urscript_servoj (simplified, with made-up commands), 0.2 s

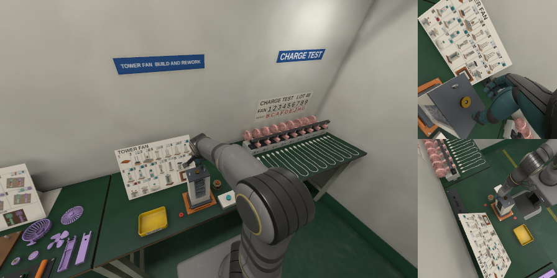R joints -57 -1 -54 116 -15 34 4, 472 3 270, -9 -21 -97, 99 10 -11, 41, tips 13 11 104, 20 66 105, 6 64 105. Torso joints 569. Base. Camera 20 128 776, 75 -29 -60, -36 -93 0
servoj([-0.9984, -0.0132, -0.9367, 2.0289, -0.2677, 0.5871, 0.0684])
rq_move(126)
set_thumb([0.013, 0.011, 0.104])
set_index([0.020, 0.066, 0.105])
set_middle([0.006, 0.064, 0.105])
set_torso([0.569])
set_base([0.000, 0.000, 0.0000])

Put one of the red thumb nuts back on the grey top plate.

servoj([-0.8554, 0.1954, -0.9161, 1.8516, 0.1016, 0.7120, -0.4186])
rq_move(147)
set_thumb([0.013, 0.015, 0.104])
set_index([0.020, 0.062, 0.105])
set_middle([0.006, 0.061, 0.105])
set_base([0.000, 0.000, -0.0003])
